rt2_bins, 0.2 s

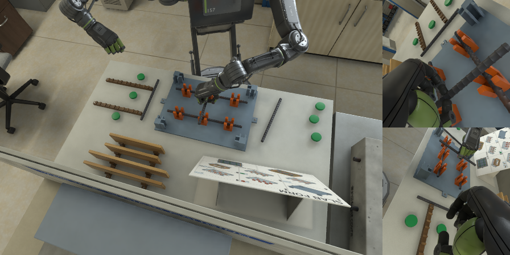R 228 -473 191, 0 1 -100, 55 84 1, 12, tips 18 28 106, 17 66 108, 7 43 74, -10 40 66, -22 39 59. L 468 -118 76, 19 -7 -98, 37 93 0, 0, tips 18 -35 106, 19 -57 108, 7 -45 63, -10 -43 56, -22 -41 51. Base. Camera 995 -144 916, -45 -5 -89, 8 99 -9

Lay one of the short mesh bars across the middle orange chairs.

0 128 128 128 128 128 128 223 128 128 128 128 128 128 128 128 128 128 128 128 128 128 128 128 128 120 128 128 128 255 128 128 128 128 128 128 128 128 128 128 128 128 128 128 128 128 128 128
